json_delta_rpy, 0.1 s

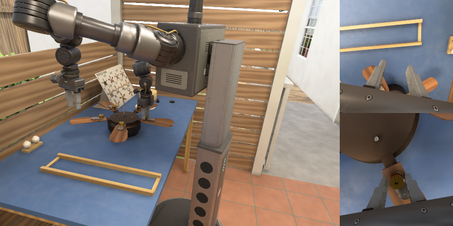R 331 -67 886, 0 0 -100, 3 -100 0, 36. L 424 351 1066, 0 0 -100, 100 -8 0, 42. Base. Camera -341 984 1436, 40 -83 -39, -89 -46 6

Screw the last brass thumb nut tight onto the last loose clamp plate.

{"right": {"rotation": {"roll": 0.0, "pitch": -0.1, "yaw": -12.4}, "grip": 0.15}}
